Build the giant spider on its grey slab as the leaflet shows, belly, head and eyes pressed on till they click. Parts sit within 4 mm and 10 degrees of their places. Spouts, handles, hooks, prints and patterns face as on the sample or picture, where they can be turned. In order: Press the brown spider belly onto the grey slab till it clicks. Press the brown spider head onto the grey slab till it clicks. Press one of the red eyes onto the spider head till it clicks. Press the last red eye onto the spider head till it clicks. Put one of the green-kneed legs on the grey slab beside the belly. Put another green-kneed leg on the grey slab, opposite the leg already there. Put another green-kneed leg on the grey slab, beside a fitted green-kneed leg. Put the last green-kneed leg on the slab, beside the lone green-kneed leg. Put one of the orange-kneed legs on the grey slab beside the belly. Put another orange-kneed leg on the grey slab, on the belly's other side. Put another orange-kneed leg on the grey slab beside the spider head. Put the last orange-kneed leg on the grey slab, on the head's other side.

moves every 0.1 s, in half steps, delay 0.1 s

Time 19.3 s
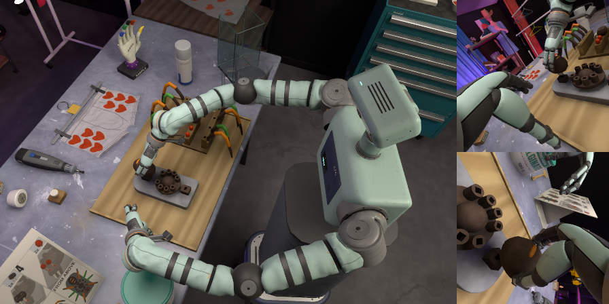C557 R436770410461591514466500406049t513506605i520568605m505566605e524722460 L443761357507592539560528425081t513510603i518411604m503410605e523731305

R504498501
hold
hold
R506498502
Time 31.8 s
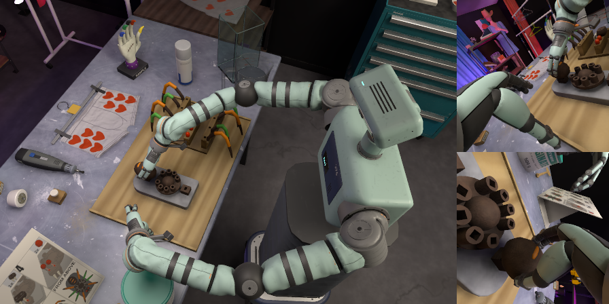C557 R437776410457589515465499406048t509507604i520568605m505566605e525725460 L444761356506592540560528425081t513510603i518411604m503410605e523731305

R502524507
R502524507
hold
hold
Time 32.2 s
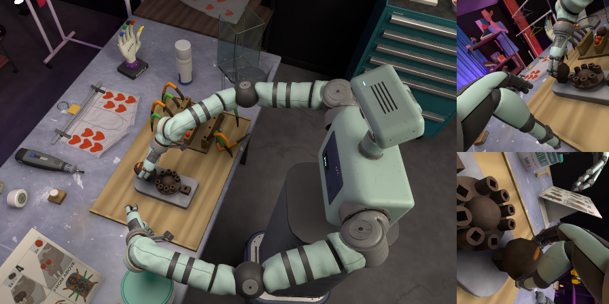C557 R437777410457589515465499406048t507506604i520567605m505567605e525725459 L444761356506592540560528425081t513510603i518411604m503410605e523731305

hold
R502526507
R502530507
R502532507
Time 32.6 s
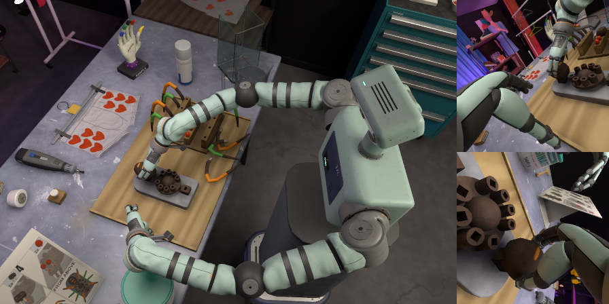C557 R437777410457589515465499406048t507506604i520567605m505566605e525725459 L444761356506592540560528425081t513510603i518411604m503410605e523731305

R502534509
R502534509
hold
hold
R501510502t504521498i500490499m500489498
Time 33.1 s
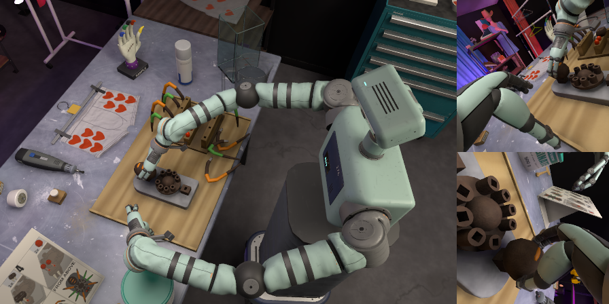C557 R437777410457589515465499406048t506506604i519567605m505567605e525726459 L444761356506592540560528425081t513510603i518411604m503410605e523730306

R502492499t501500500i500499500m500499500
R502490499t499499500i500501500m500501500
Rt499499500i500502500m500502500
R508492500t499500500i500503500m500503500
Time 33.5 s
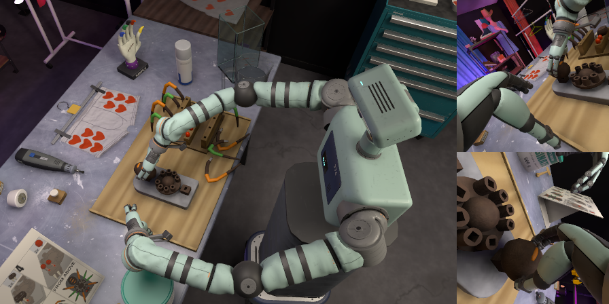C557 R436776410458590515465500406051t507503604i520568605m505567605e525725459 L442761357507592539560528425081t513510603i518411604m503410605e523731305

R511488499t499499500i499503500m500503500
R518468495t502495500i500508500m500509500
R529446494500504500500t504496500m501509500
R538438507499522498500t505498500
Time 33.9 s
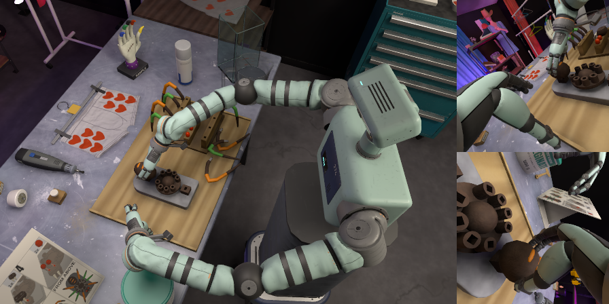C557 R438773409458590515465500406058t507501604i519573605m505572605e525723462 L443761357507592539560528425081t513510603i518411604m503410605e523731305

R543444523497542495500t504504501i501499500m501499500e509438547
R540462535497556495500t503506501i500498500m500497500e509448534
R532480541497560495500t502515500i500493500m500492499
R525492543495560494500t501502500i500499500m500499500
